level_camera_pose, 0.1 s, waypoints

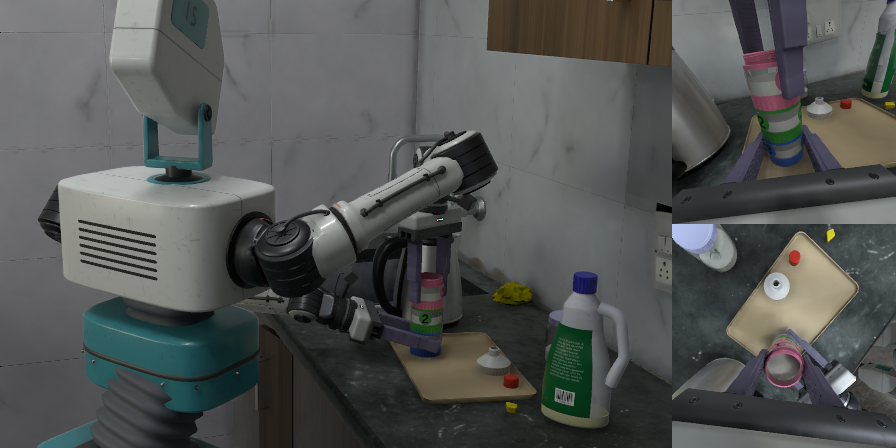R 186 530 1640, 0 100 0, -77 0 -63, 62. L 193 627 1640, 95 31 8, 8 0 -100, 62. Base. Camera 657, 0 23 97, 100 -1 0
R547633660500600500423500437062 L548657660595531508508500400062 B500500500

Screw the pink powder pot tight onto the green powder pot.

R547633660500600500419500442083 L548657661594531512513500401054
